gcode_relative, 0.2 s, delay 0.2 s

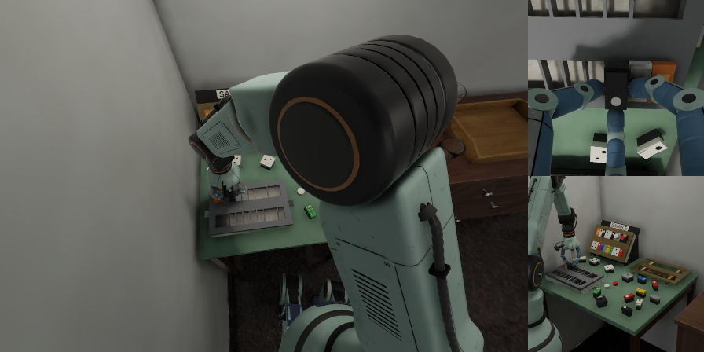R 319 369 61, 1 -1 -100, 24 97 -1, 27, tips 0 -22 146, 20 11 146, -17 10 146. Base. Camera 42 219 666, 49 7 -87, 13 -99 0

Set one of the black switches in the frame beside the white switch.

G91 G1 X0.0 Y0.0 Z0.0 A0.0 B0.0 C0.0 S40.3
M100 (thumb) 0.0 1.0 0.0
M100 (index) 1.2 0.9 0.8
M100 (middle) 1.5 -0.3 0.0
